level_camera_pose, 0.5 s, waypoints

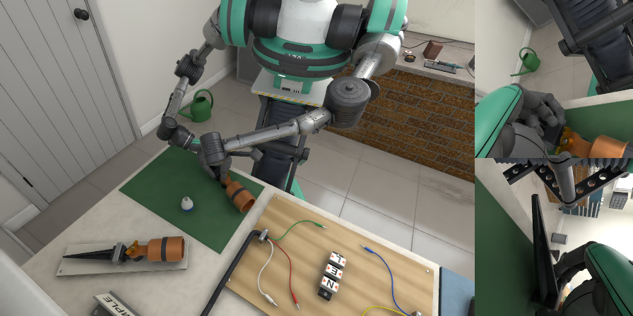R -45 637 541, 43 61 -66, 84 0 55, 27, tips 15 24 124, 22 67 125, 5 66 125, -10 43 56, -22 42 51. L -23 588 504, 0 100 -1, -8 -1 -100, 22, tips 15 -21 124, 15 -72 125, 6 -43 74, -9 -40 66, -21 -39 60. Base. Camera 1481, 2 72 69, 100 -3 0
R489659385543561434584500555027t500500500i500500500m500500500r500500500l500500500 L494647376500600499492499400022t500500500i500500500m500500500r500500500l500500500 B500500500

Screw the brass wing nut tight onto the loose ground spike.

R488660385548561437580500560013t507541482i498479492m500479491 Lt500501499i500501500l500499499 B500500501
